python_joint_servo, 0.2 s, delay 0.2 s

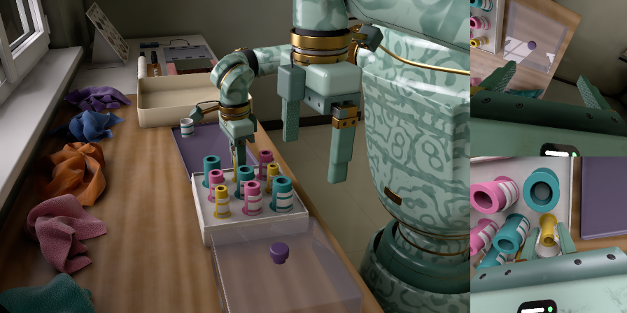R joints 92 37 -73 110 -141 127 27, 493 -149 90, -4 1 -100, -2 -100 -1, 31. L joints 141 41 -99 91 163 -130 98, 527 229 309, 0 0 -100, 0 100 0, 110. Torso joints 183. Base. Camera 774 638 552, -29 -83 -47, -94 34 -2
right.servo_j([1.610, 0.647, -1.275, 1.917, -2.455, 2.225, 0.467])
right.gripper.move(0.031)
left.servo_j([2.453, 0.722, -1.731, 1.587, 2.845, -2.266, 1.702])
left.gripper.move(0.110)
torso.move(0.183)
base.move(0.000, 0.000, 0.000)

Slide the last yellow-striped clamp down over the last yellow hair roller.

right.servo_j([1.610, 0.644, -1.277, 1.914, -2.455, 2.224, 0.466])
right.gripper.move(0.046)
